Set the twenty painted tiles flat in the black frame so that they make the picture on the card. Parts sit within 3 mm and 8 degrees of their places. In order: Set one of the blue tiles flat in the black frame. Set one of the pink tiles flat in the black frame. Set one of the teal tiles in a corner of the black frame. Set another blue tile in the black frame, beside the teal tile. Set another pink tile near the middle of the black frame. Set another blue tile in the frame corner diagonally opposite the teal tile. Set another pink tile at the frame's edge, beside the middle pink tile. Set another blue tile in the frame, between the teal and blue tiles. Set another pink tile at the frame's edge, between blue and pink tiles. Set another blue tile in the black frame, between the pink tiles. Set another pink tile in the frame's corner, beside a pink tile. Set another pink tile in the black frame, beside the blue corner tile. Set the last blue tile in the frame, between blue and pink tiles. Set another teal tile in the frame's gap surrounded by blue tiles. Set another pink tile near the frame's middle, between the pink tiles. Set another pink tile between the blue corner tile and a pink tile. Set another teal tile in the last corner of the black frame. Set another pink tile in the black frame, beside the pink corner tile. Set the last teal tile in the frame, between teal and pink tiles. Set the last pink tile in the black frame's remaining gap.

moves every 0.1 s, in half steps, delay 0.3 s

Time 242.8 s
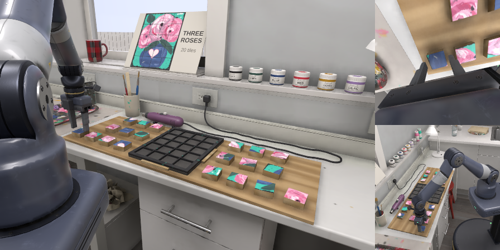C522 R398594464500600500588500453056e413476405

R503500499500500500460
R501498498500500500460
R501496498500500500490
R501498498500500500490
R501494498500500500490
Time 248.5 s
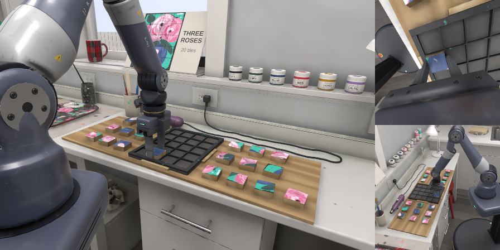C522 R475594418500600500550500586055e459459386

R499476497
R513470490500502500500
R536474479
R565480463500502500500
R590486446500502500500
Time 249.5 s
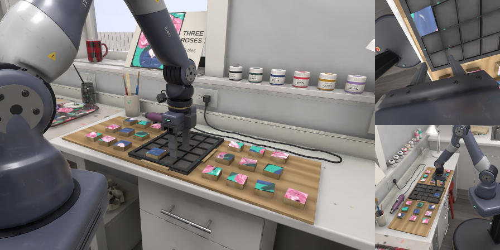C522 R500586403500600501553500585056e470455372

R610500435498502499500
R610502435499504497500
R610502435501504498500
R609504437500504500500
R609506437
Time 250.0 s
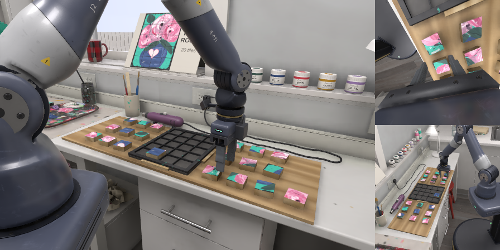C522 R531586385500600500556500583056e486460361

R599506439499502497500
R582506449499502497500
R559504465
R535502481498502499500
R515500491
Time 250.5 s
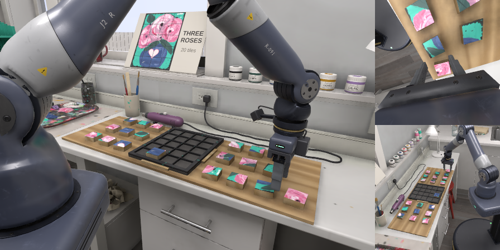C522 R558588368500600500558500582056e500470352

R503500497
hold
hold
hold
hold
hold
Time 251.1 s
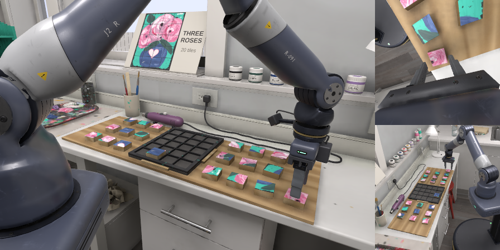C522 R563589366500600500559500581056e503473350

hold
hold
R497498501
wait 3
R497510501
R497520503
R498526504
R499526502
R497518501
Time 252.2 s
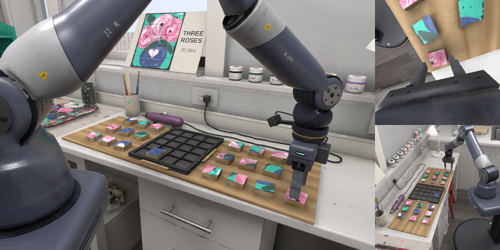C522 R563591366500600500559500581056e503474351

R497508501501500498460
R498502499501500498460
R498498499500500500460
R498498499500500500490
R500496500500500500490
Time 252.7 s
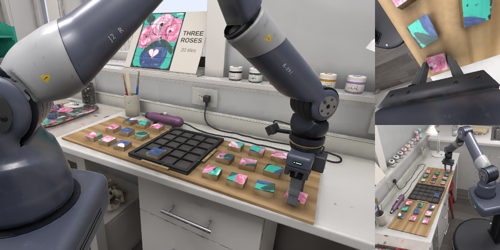C522 R563595366500600500559500581045e505476352

R498480499500500500490
R497462503500502500500
R484458521500514500500
R467466544502528501500
R448476573502542501500
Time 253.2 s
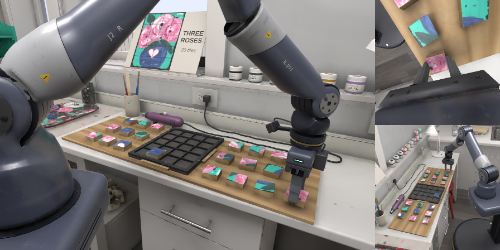C522 R563591366500600500559500581044e503474351

R435484592500554500500
R431490601499560502500
R431494601502560501500
R428498602502560501500
R429500600502562501500
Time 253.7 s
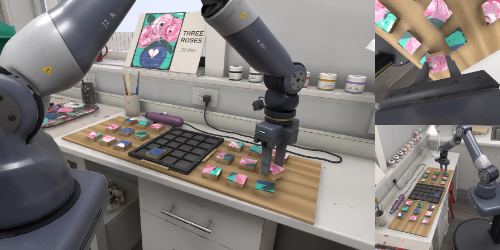C522 R551585384501600500584500554044e496468359

R431500601502562501500
R429502600502562501500
R429504600502562501500
R433506597501560503500
R440508585501552503500
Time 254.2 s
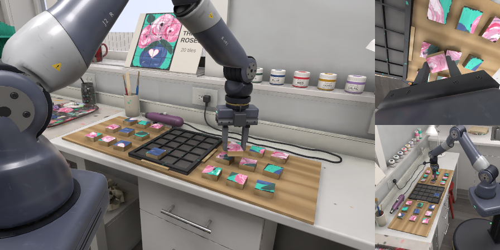C522 R530585415501600500600499493044e484467376

R452506568502542501500
R470504543502528501500
R484502521502514501500
R494508508
R497514501
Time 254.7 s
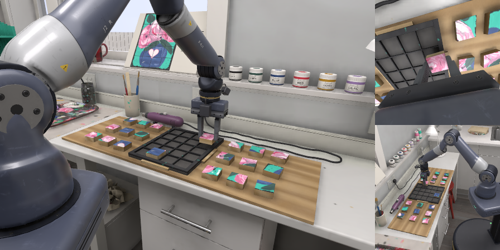C522 R517587435500600500588500453044e477470387

R501514498
R501508498
hold
hold
hold
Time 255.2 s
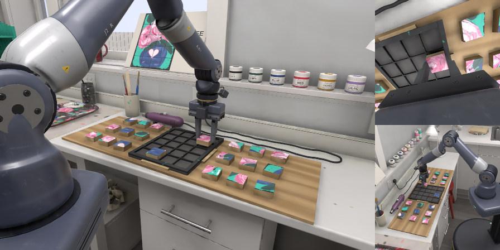C522 R516590437500600500586500449044e477473389

hold
hold
hold
hold
hold
R499500497
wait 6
R500500500
R500504500500502500500
R500508500
R500508500
R498508499
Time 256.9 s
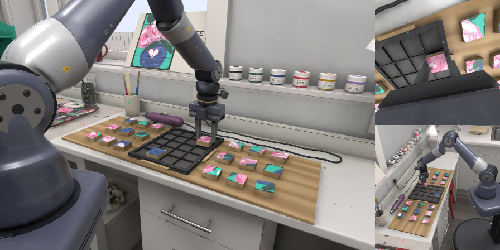C522 R516591437500600500586500449044e477473389

R498508499
R499506497
hold
hold
R501500498500500500514
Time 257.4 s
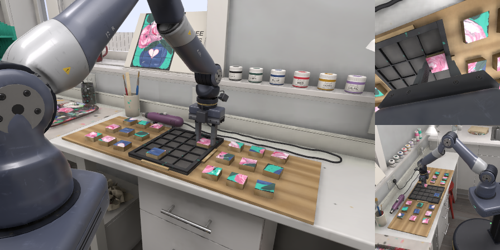C522 R516593437500600500586500449044e478475390

R501500498500500500512
hold
R498498499
R498490499
R498474499
R509468489501488498500
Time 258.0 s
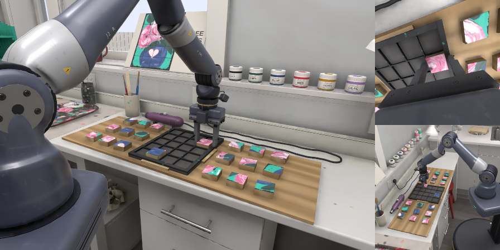C522 R516594437500600500586500449056e478475391

R531474470501470498500
R556480448500448500500
R578488428498428499500
R590492415498414499500
R594496413498410499500
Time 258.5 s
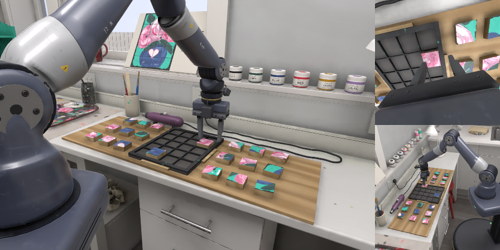C522 R520588433500600501593500463056e478471387

R594500413498410499500
R594504413499410497500
R586506420501416498500
R574506432500428500500
R552506451498448499500
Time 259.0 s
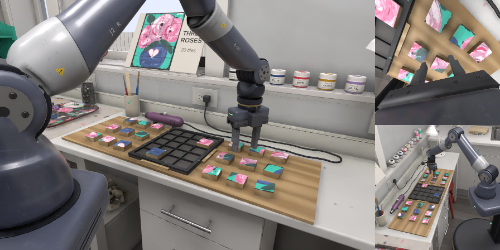C522 R545587410500600500590500543056e491472375

R528504471499470497500
R512502488499486497500
hold
R498498499
hold
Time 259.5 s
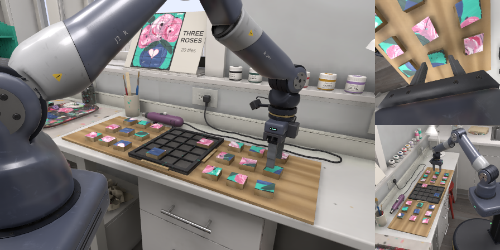C522 R560589396500600500558500581056e500477367

hold
hold
R497510501
R495522502
R495528502
R497526501
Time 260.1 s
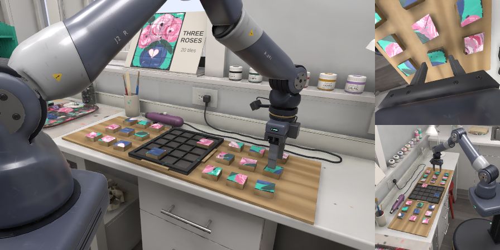C522 R560589396500600500558500582056e500478366

R500516500
R500506500500500500460
R498502499500500500460
R498500499500500500460
R498498499500500500490
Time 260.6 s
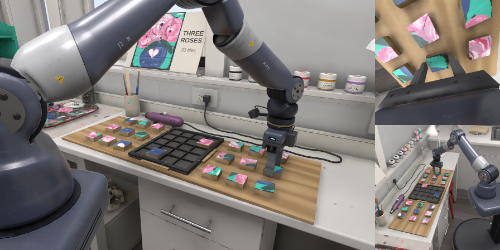C522 R560595396500600500558500582055e502481368

R498496499500500500490
R498480499500500500490
R496462498502504501500
R485458500502520501500
R471464502500538500500
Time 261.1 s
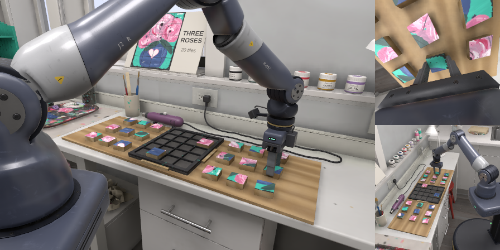C522 R560594396500600500558500582044e502480368

R456474506500558500500
R442484507499576502500
R437492509499584502500
R438496507500584500500
R438498507502584501500
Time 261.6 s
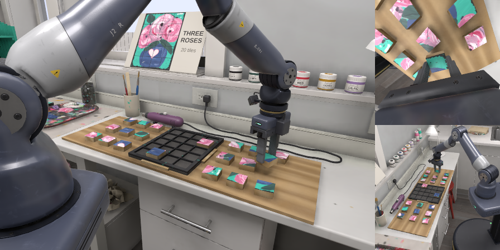C522 R551586398500600500587500549044e495471367

R438498507502586501500
R438498507501586503500
R438498507499586502500
R438500507500586500500
R438500507502584501500
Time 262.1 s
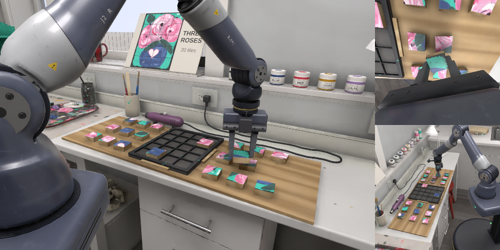C522 R535585400500600500597500478044e488465368

R438500507502586501500
R438502507501586503500
R438502507501586503500
R438504507500584500500
R438504507500584500500
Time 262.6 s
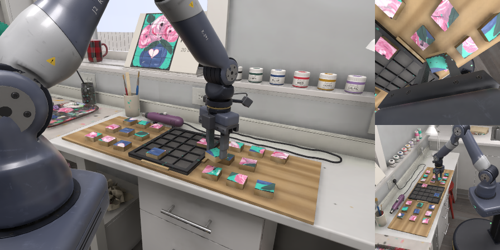C522 R517585402500600500542500409044e478458370

R440506506501584503500
R447506505502574501500
R456506505500560500500
R472502503499538502500
R486502502502520501500
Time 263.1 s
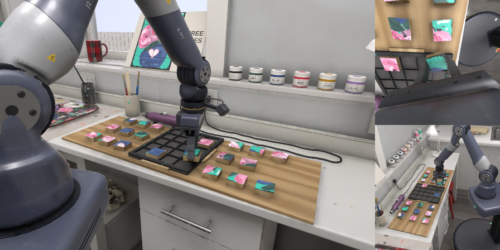C522 R500587404500600500467500406044e470455373

R496508500
R498516499
R501514498
R500508500
R500504500
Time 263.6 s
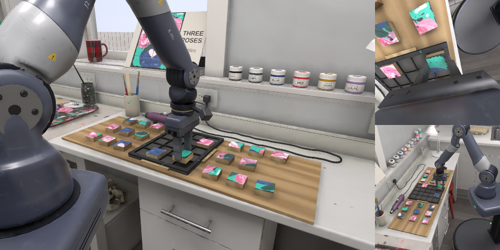C522 R496589405500600501449501414044e469455374

hold
hold
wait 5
R501502498
R501506498500502500500
R500508500
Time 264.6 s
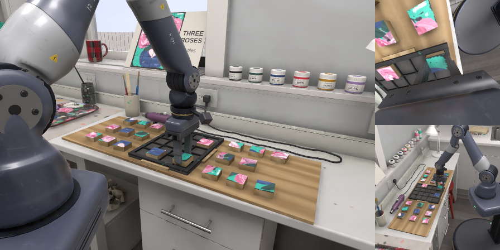C522 R496591405500600501450501414044e470457375

R500510500
R498510499
hold
hold
hold
